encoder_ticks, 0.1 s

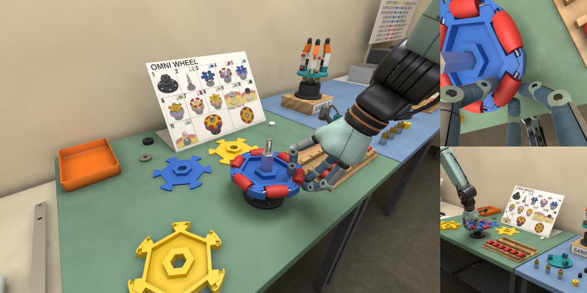R joints 43 14 129 61 34 65, 341 -208 80, 39 16 -91, -85 -30 -42, 25, tips 0 -31 147, 13 8 147, -13 8 148. Torso joints 211. Base. Camera 214 167 376, 62 -60 -51, -71 -71 -2
2539,2204,3518,2745,2437,2785,25,0,-31,147,13,8,147,-13,8,148,211,0,0,2048

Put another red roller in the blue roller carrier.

2539,2204,3518,2745,2437,2785,29,0,-35,147,14,8,147,-13,8,148,211,0,0,2048
